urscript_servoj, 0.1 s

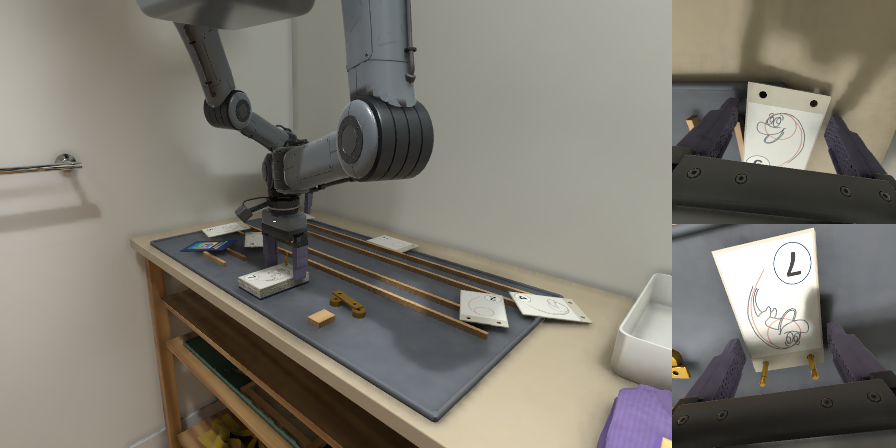R joints -6 18 -73 101 6 -81 69, 117 10 39, 0 0 -100, 1 100 0, 89. L joints 20 10 17 52 -7 -79 -115, 478 422 24, -10 0 -99, 97 -21 -10, 94. Torso joints 622. Base. Camera -378 -634 372, 68 68 -28, 71 -71 1
servoj([-0.1117, 0.3226, -1.2727, 1.7546, 0.1018, -1.4171, 1.1992]) # right
rq_move(13) # right
servoj([0.3422, 0.1706, 0.2905, 0.9126, -0.1143, -1.3856, -2.0094]) # left
rq_move(0) # left
set_torso([0.622])
set_base([0.000, 0.000, 0.0000])

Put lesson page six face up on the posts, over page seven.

rq_move(0) # right
servoj([0.3399, 0.1699, 0.2915, 0.9140, -0.1148, -1.3810, -2.0097]) # left
rq_move(62) # left
